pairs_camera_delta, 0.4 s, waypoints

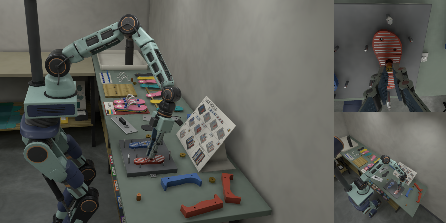R -71 183 1411, -31 91 26, 50 39 -77, 12. Base. Camera 1559, 8 -91 -41

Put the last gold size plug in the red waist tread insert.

position x=+0 y=+8 z=+5 grip=-12 | base forward=+0 left=+0 turn_left=+0.0
